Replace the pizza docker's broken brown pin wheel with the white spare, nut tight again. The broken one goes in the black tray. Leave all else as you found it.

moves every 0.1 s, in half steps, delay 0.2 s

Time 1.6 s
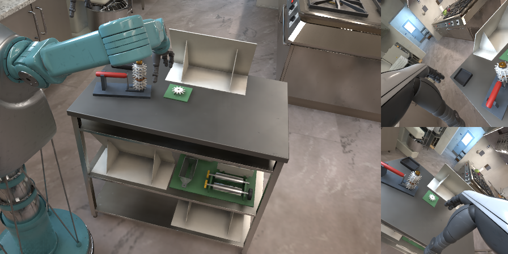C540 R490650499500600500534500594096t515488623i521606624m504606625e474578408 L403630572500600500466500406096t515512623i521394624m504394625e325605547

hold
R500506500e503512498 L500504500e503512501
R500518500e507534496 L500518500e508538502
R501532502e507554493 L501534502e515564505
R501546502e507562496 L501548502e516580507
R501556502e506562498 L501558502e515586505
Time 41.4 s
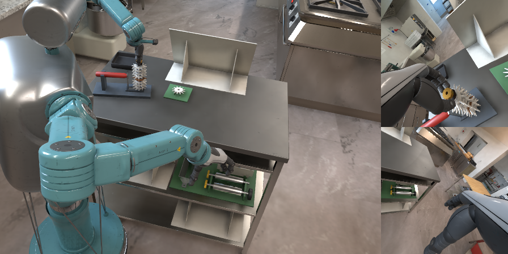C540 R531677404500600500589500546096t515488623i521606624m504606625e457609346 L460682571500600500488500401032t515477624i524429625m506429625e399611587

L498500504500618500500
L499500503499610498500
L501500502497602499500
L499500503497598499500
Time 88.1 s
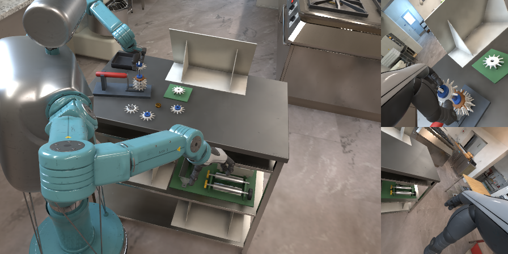C540 R531677404500600500589500546096t515488623i521606624m504606625e457610346 L461688571503600497475498403024t515480607i516426607m506456563e396623591

L503468501
L502488499
hold
hold
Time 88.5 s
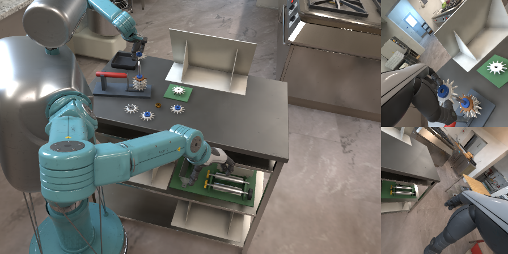C540 R531677404500600500589500546096t515488623i521606624m504606625e457610346 L461678571500600500475500403024t515480607i516426607m506456563e397619590

hold
L503500524
L506502551
L511512581e466516510
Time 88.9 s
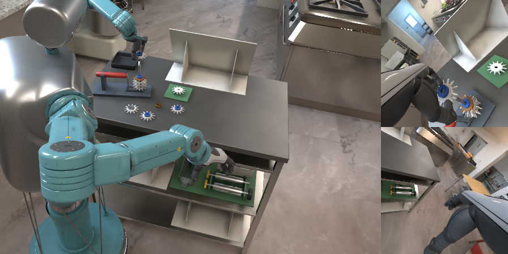C540 R531677404500600500589500546096t515488623i521606624m504606625e457610346 L461678572500600500475500403024t515480607i516426607m506456563e396620591

L513524600e464522511
L514536612e470526509
L513548615
L514558612
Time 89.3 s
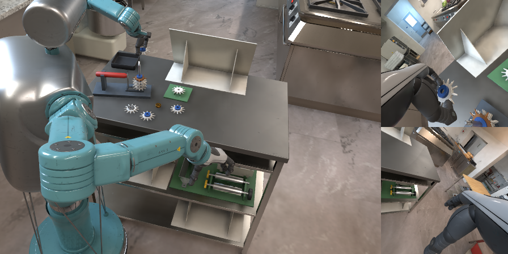C540 R531677404500600500589500546096t515488623i521606624m504606625e457610346 L464682592500600499475499403024t515480607i516426607m506456563e389624593

L515566606502500499500
L513576596
L512588587
L510600572e531530500
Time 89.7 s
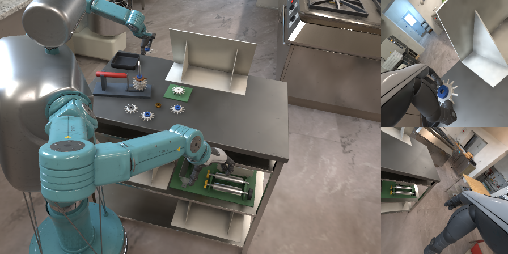C540 R531677404500600500589500546096t515488623i521606624m504606625e457610346 L466696614499600499476499403024t515480607i516426607m506456563e389631594

L509604556t502489497i502511497m500499499
L506594536
L503582519
L502560506
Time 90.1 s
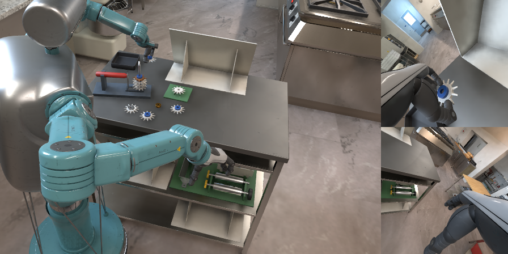C540 R531677404500600500589500546096t515488623i521606624m504606625e457610346 L468716626499600499476499403024t515480607i517427608m506455562e395638594

L501542502
L502528499
L500520500
L500510500
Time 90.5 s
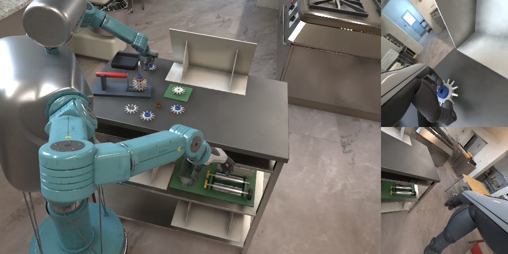C540 R531677404500600500589500546096t515488623i521606624m504606625e457610346 L468726627500600500475500403024t515480607i517427608m506455562e398643593

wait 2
Li501510497
Lt502493499i501506499m500501503
Lt501501501i499499501m500502507
Lt500506502i498494502m500500508
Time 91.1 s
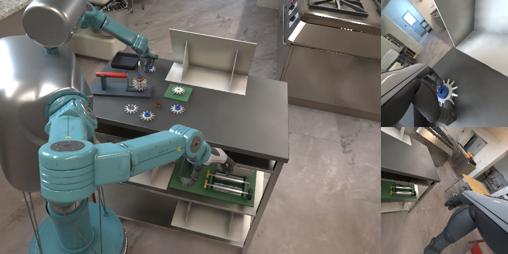C540 R531677404500600500589500546096t515488623i521606624m504606625e457610346 L468727628500600500476500403024t515480607i517427608m506455562e398643593

Lt500507502i498492503m500500509
Lt500508502i498491503
Lt501506501i499494502
hold
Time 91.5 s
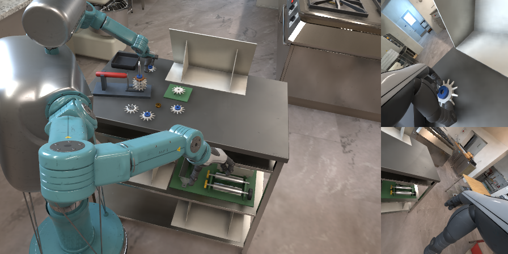C540 R531677404500600500589500546096t515488623i521606624m504606625e457610346 L468727627500600500475500403031t515485609i516422610m506456572e398643593

L498504501i499496501
L498502501
L498500501t500500501
L499492498
L499480498t500499500
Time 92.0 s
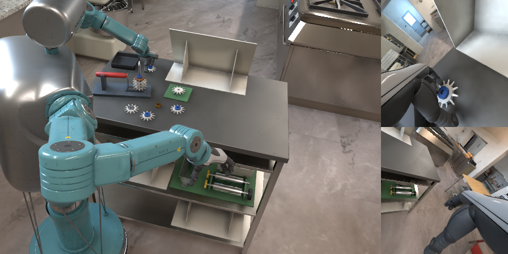C540 R531677404500600500589500546096t515488623i521606624m504606625e457610346 L468727628500600500475500403037t516489610i515418611m506456574e398643593

L499462498499500498500t499498500i500502500
L500446496500500496500t499498499i500503499e479470504
L498424485498500494500
L495408473498500494500i500502499
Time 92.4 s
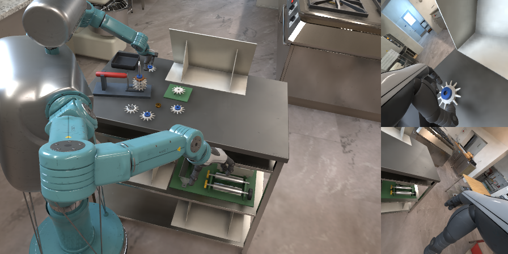C540 R531677404500600500589500546096t515488623i521606624m504606625e457610346 L468721627501600500475500403036t515488610i515417611m506456574e395640594

L494402457497500492500i500501500
L492406442497500492500
L489416426497500492500
L488424418497500492500e471476499
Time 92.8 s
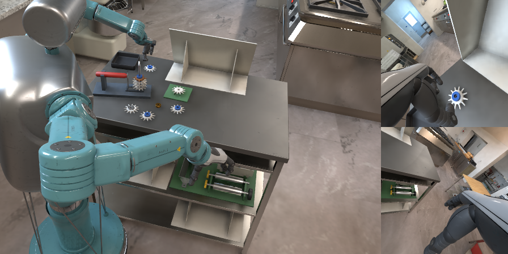C540 R531677404500600500589500546096t515488623i521606624m504606625e457610346 L467702620507600499475501403034t515487609i515420610m506456574e386633594

L487434409496500493500e481476496
L486442403496500493500e488478496
L485452398496500493500
L487460397497500492500
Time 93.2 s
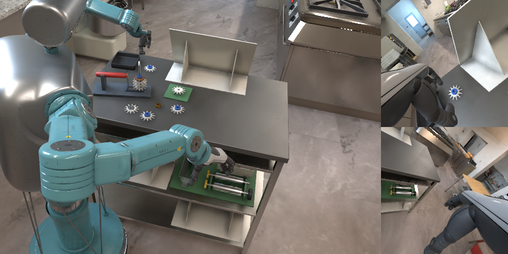C540 R531677404500600500589500546096t515488623i521606624m504606625e457609346 L465687602513599497475501403034t515487609i515420610m506456574e381629594

L487468397497500492500
L487478404496500493500
L490490421497500495500
L493498443497500495500e525486494
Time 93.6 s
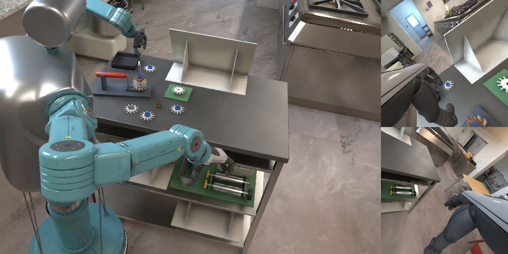C540 R531677404500600500589500546096t515488623i521606624m504606625e457609346 L462679581519598496475501403034t515487609i515420610m506456574e383626593

L497502469e512488497
hold
hold
L500500500
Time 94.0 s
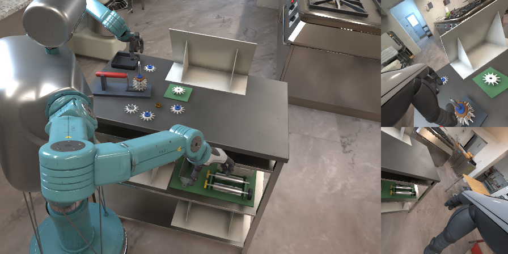C540 R531677404500600500589500546096t515488623i521606624m504606625e457610346 L461678571522597495475500403034t515487609i515420610m506456574e386624593

hold
L499512498500498500500
L499536498500496500500
L501560497
L500580500
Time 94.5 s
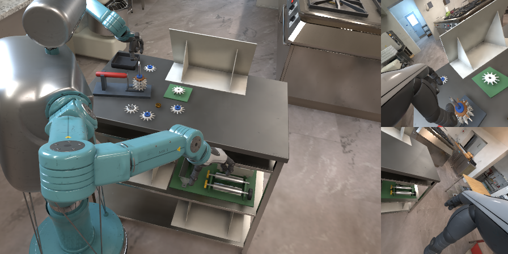C540 R531677404500600500589500546096t515488623i521606624m504606625e457610346 L461680571522597495476500403034t515487609i515420610m506456574e387625593

L500586500
L500580500e520526502
L499564498
L500548500
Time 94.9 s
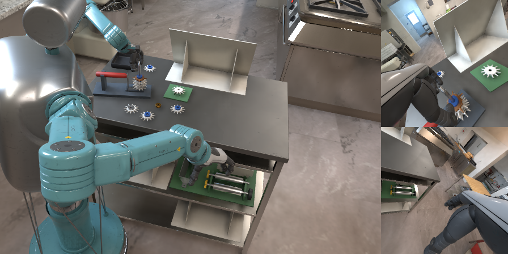C540 R531677404500600500589500546096t515488623i521606624m504606625e457610346 L461696571522597495477500403034t515487609i515420610m506456574e391632594

L500534500
L500522500
L500514500
hold
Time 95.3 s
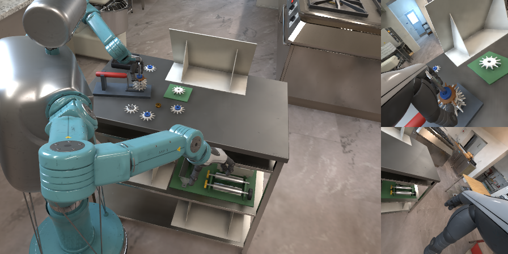C540 R531677404500600500589500546096t515488623i521606624m504606625e457610346 L461705571522597495477500403034t515487609i515420610m506456574e393635594

hold
hold
L500504500t501495497i501505497
L500508500
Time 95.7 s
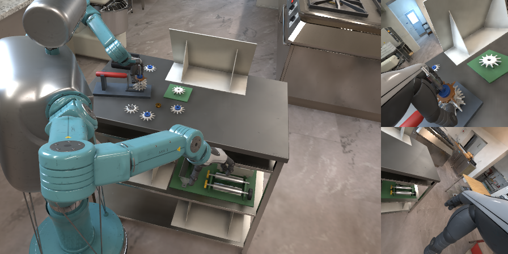C540 R531677404500600500589500546096t515488623i521606624m504606625e457610346 L461707571522597495477500403034t515487609i515420610m506456574e393635594

L500508500t502495498
Lt501495499i500504499
Lt500499500i500502500
Lt500497499i501504499m500500499
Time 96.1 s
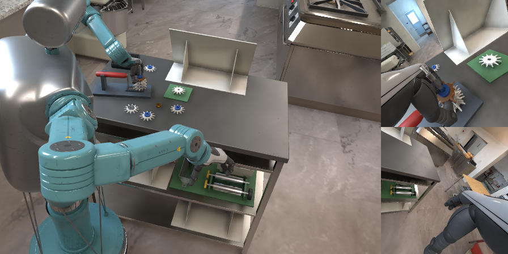C540 R531677404500600500589500546096t515488623i521606624m504606625e457610346 L461707571522597495477500403027t516482607i516424608m506456573e393636594

L499500498t500495499i501506499m500500497
L499498498i501506498
L500494500t501495499i501506499m500500497
L500492500m500500497
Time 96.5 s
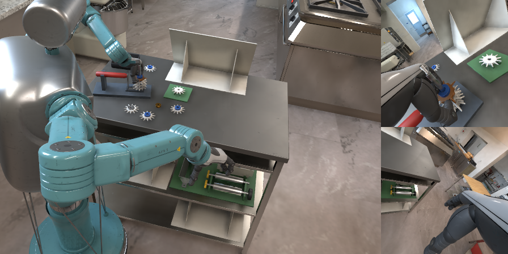C540 R531677404500600500589500546096t515488623i521606624m504606625e457610346 L461707571522597495477500403024t516480606i517426607m506456572e393636594

Li500504499m500500497
Lt500498499i500503499m500500497
Lm500500497
Lt500498500
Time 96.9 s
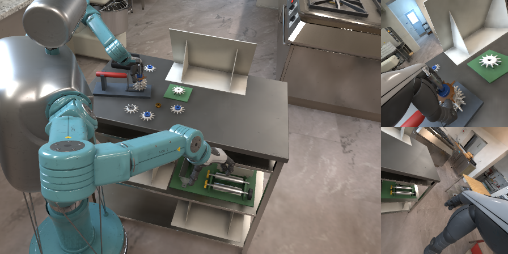C540 R531677404500600500589500546096t515488623i521606624m504606625e457610346 L461706571522597495477500403023t517479606i517426607m506456568e393635594

Lt500499500i500502499m500500499
L502494499501500502500m500500501
L502484499502500506500
L502472499502500511500t500497500i500503500
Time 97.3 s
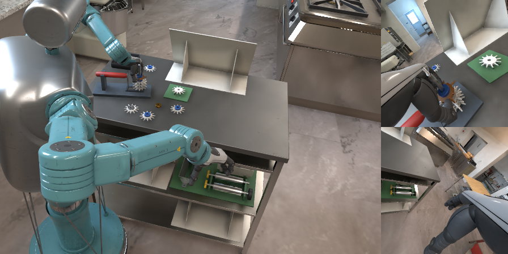C540 R531677404500600500589500546096t515488623i521606624m504606625e457610346 L461706571522597495477500403023t516479606i516426607m506456566e393635594

L500466500503500512500
L500454500502500511500e505466497
L500440500
L500430500
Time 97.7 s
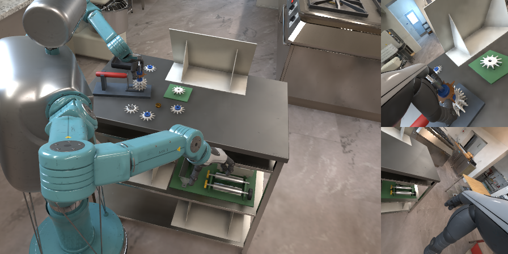C540 R531677404500600500589500546096t515488623i521606624m504606625e456610346 L461700571515599496477500403023t516479607i516426608m506456567e395630593

L500424500
L500428500
L501438502
L501456502
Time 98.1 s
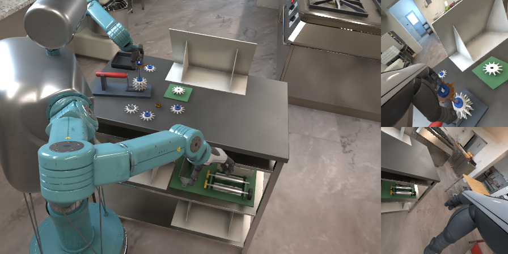C540 R531677404500600500589500546096t515488623i521606624m504606625e456610346 L461685571514599496477500403023t516479607i516426608m506456567e392624592

L501480502
hold
hold
hold
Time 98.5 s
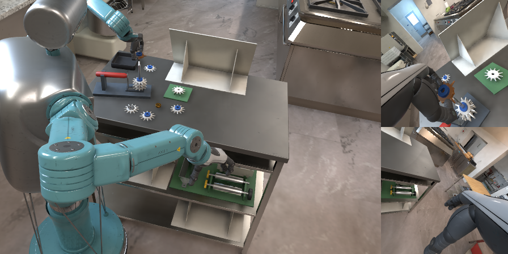C540 R531677404500600500589500546096t515488623i521606624m504606625e456610346 L461678571514599496477500403023t516479607i516426608m506456567e390622592

L493494519500506500500
L485488540500512500500
L475488565500516500500
L468492584502518499500
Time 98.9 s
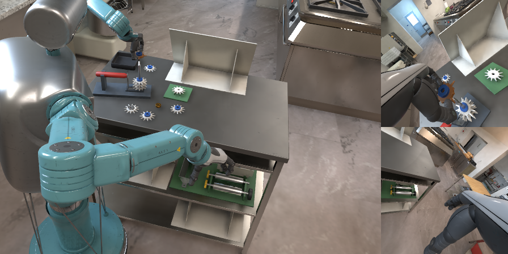C540 R531678404500600500589500546096t515488623i521606624m504606625e456610346 L460677573513599496474500403023t516479607i516426608m506456567e385624593

L463498599502520499500i501504498
L461502603500522500500t500496499i501505498
L460510606500524500500m500500499
L462516604500524500500
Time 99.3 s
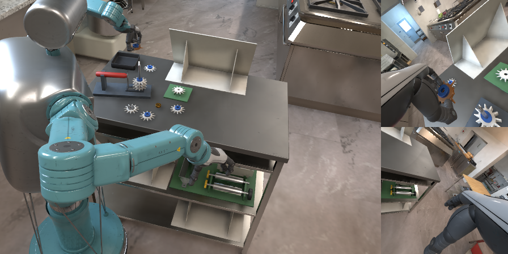C540 R531677404500600500589500546096t515488623i521606624m504606625e456610346 L453676591513599494462500408023t516479607i517427608m506456567e364634593

L461524603502524499500
L461530600502524499500
L464542596502524499500m500500501
L466552592502524499500
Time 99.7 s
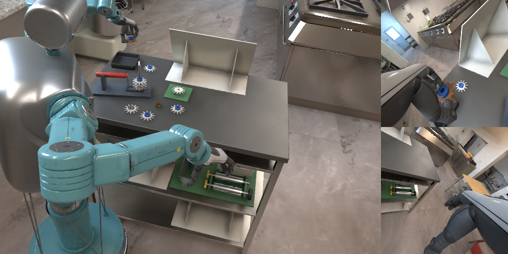C540 R531677404500600500589500546096t515488623i521606624m504606625e456610346 L445680613512599492446500416023t516479607i517427608m506456566e352642589

L468566581500524500500
L473578569500524500500
L481586552503522501500
L487586536503518501500
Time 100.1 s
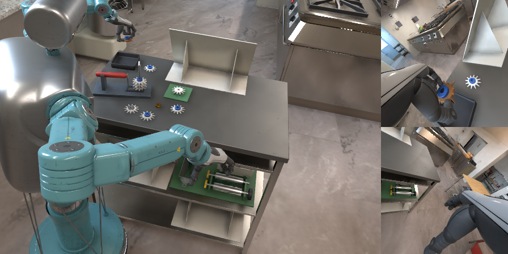C540 R531677404500600500589500546096t515488623i521606624m504606625e456610346 L438692631511599489432499427023t516479607i517427608m506456567e350644588

L493574519502516499500
L498556508502514499500
L499530503500510500500
L500510500500504500500
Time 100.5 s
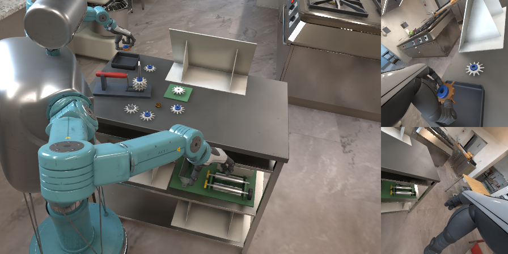C540 R531677404500600500589500546096t515488623i521606624m504606625e456610346 L435708638509599489423500436023t516479607i517427608m506456567e354644590

Lt500497499i500503499
hold
hold
L501518497
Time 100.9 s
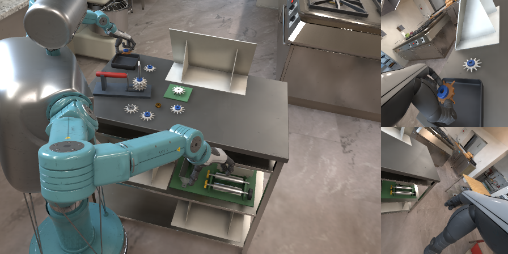C540 R531677404500600500589500546096t515488623i521606624m504606625e456610346 L435711638509599489421500439023t516479607i516427608m506456567e355644590

L500538496
L497552495
L498552497
L499544498
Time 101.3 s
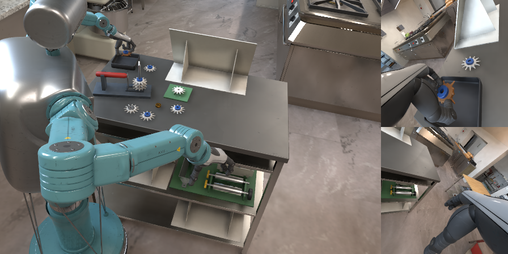C540 R531677404500600500589500546096t515488623i521606624m504606625e456610346 L435716638509599489421500438023t516479606i516427608m506456567e356644590

L500534500
L502524499
L500516500
L500508500
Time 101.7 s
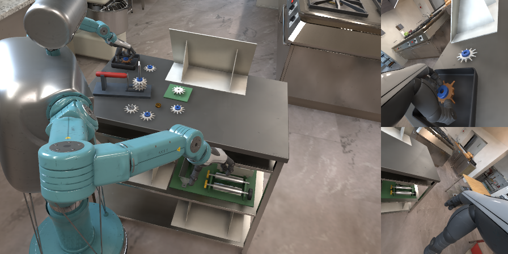C540 R531677404500600500589500546096t515488623i521606624m504606625e456610346 L435725637509599489421500439023t516479606i516427608m506456567e359645591

L500504500
hold
hold
Lt501498500
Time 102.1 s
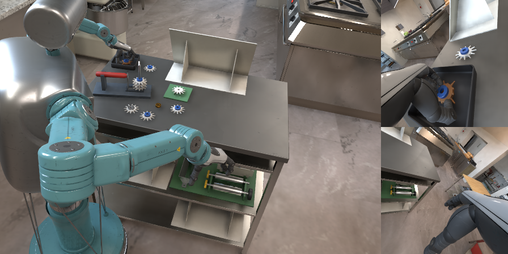C540 R531677404500600500589500546096t515488623i521606624m504606625e456610346 L435726637509599489421500438023t516479606i516427607m506456567e360645592

L500500500t500499500i500501500
Lt500501500i500499500
Lt500501500i500498500
Lt499502500i500497500
Lt498503500
Lt499506503i499495503m500500501
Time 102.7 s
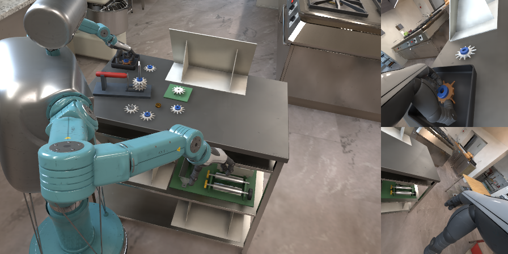C540 R531677404500600500589500546096t515488623i521606624m504606625e456610346 L435726637509599489421500438025t516481607i516425607m506456567e360645592

Lm500500504
Lm500500505
Lt501503501m500500505
L500502500m500500504
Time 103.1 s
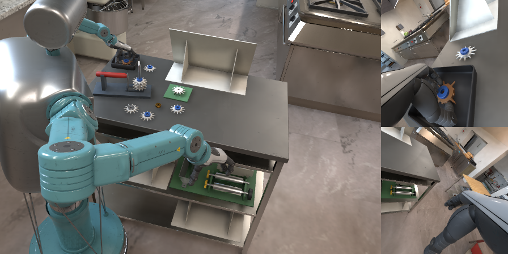C540 R531677404500600500589500546096t515488623i521606624m504606625e456610346 L435726637509599489421500438032t514485609i516420610m506456570e360645592

L500500500t501503501
L500496500
L500488500
L500478500
